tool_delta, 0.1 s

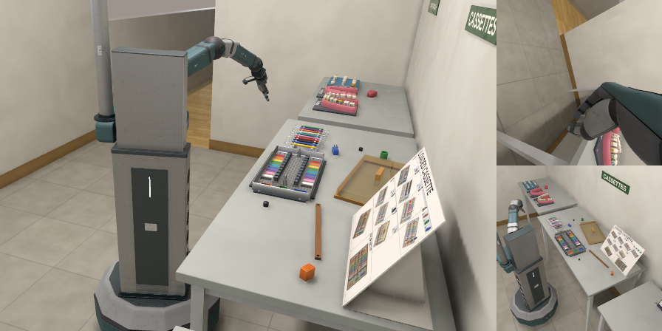R 148 588 2229, 47 88 -7, 0 7 100, 4, tips 15 33 125, 16 61 126, 6 44 74. Base. Camera 656, 3 41 91, 100 -7 0

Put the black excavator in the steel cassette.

R500498498499500500499t500500500i500500500m500500499 B472500484
